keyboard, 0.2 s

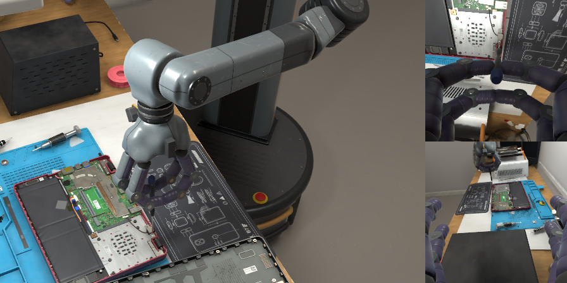R -329 778 1188, 51 29 -81, -86 9 -50, 151, tips 22 -87 176, 22 87 176, -22 87 176, -22 -87 176. L -24 895 754, 5 98 -20, 84 7 54, 4, tips 22 12 156, 22 -11 155, -22 -6 154, -22 7 154. Camera 1039, 6 70 71, 100 -9 0

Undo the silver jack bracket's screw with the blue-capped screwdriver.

L> r2 x4
